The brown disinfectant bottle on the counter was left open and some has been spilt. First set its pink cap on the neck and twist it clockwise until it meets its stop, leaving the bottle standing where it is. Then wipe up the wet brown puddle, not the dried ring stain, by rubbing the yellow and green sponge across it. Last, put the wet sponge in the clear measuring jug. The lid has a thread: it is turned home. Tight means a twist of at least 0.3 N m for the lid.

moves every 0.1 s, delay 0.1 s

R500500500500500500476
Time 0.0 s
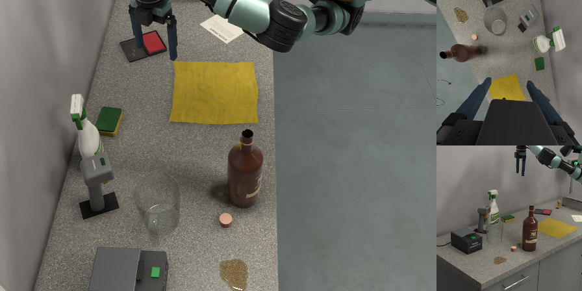C553 R467698467500600500411500546080e534657441

R502504497500498500500
R506511492500494500500
R510518486500487500500
R513524482500480500500
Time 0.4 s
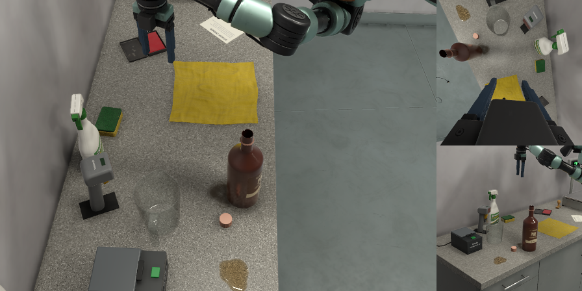C553 R469701465500600500408500540056e536658439

R516530478500474500500
R519535474500468500500
R520537473500465500500
R520537473500464500500
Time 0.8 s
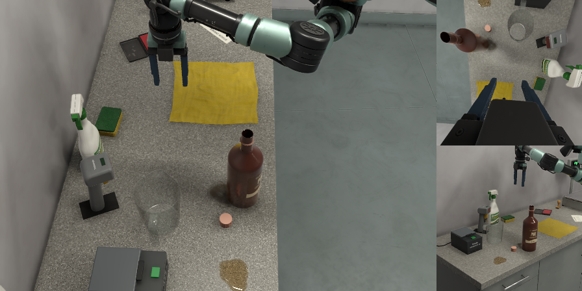C553 R476715454500600500400500498056e545662431

R520537472500463500500
R520537472500463500500
R521538473500464500500
R521538473500464500500
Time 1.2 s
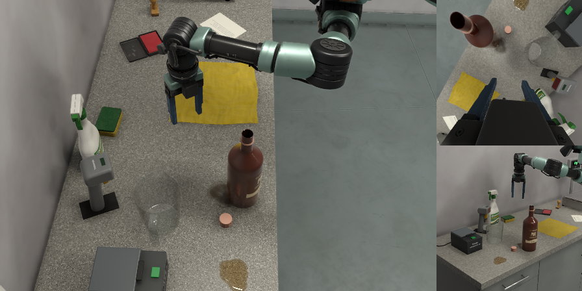C553 R485732442500600500416500445056e557667425

R520537472500464500500
R520537472500464500500
R520537472500464500500
R520537472500464500500
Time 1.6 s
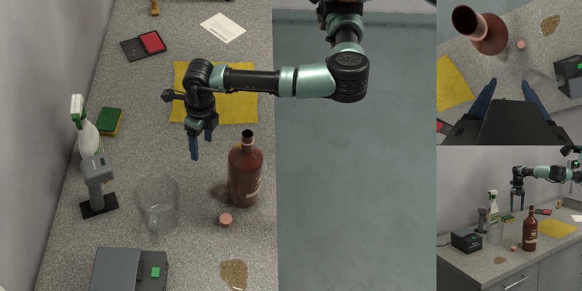C553 R494748430500600500457500410056e567672421

R520538473500464500500
R519539474500464500500
R517540476499468500500
R515541478499474500500
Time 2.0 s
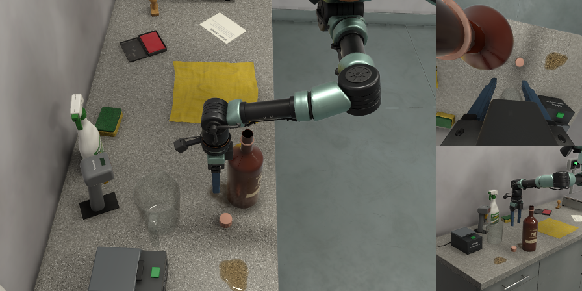C553 R503766418500600500510500401056e574679419

R512539482500482500500
R509535488500490500500
R506528493499495500500
R502521497
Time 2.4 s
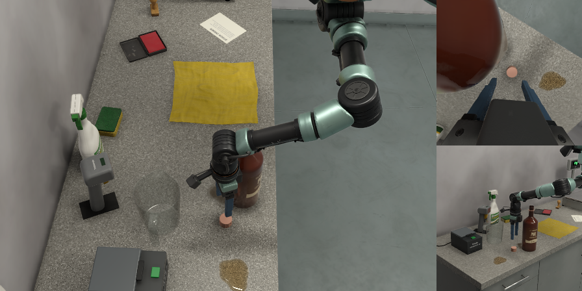C553 R507782411500600500533500406056e576688418

R500513499
hold
hold
hold
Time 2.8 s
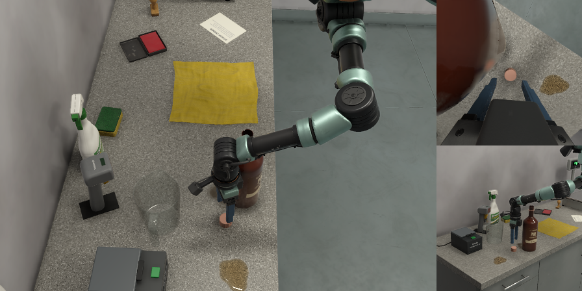C553 R508787411500600500534500406056e576692418

R500500500
hold
hold
R500501500
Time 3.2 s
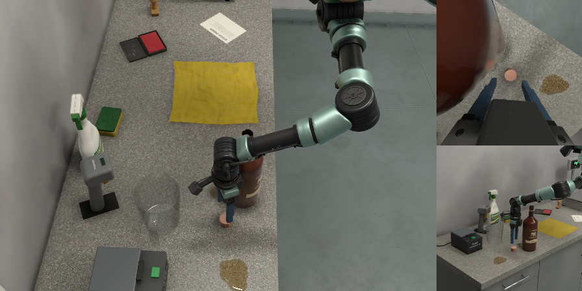C553 R508787411500600500534500406056e576692418

R501509499
R501518499
R501525499
R502528498
